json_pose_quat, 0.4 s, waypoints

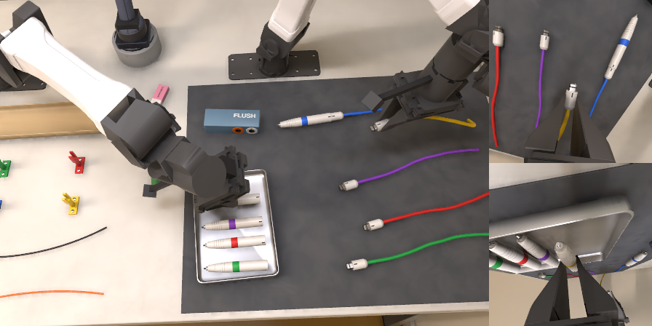R 386 202 34, -2 65 -76, -100 -5 -1, 17. L 280 478 98, 1 -19 -98, -96 -27 4, 15. Camera 672 244 758, -44 -2 -90, 3 100 -4
{"right": {"position": [0.386, 0.202, 0.034], "rotation": [0.242, -0.683, 0.644, 0.245], "gripper": 0.017}, "left": {"position": [0.280, 0.478, 0.098], "rotation": [0.071, 0.793, -0.602, 0.061], "gripper": 0.015}}

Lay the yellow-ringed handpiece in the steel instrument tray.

{"right": {"position": [0.388, 0.202, 0.019], "gripper": 0.007}, "left": {"position": [0.287, 0.459, 0.028], "rotation": [0.127, 0.783, -0.594, 0.133], "gripper": 0.005}}
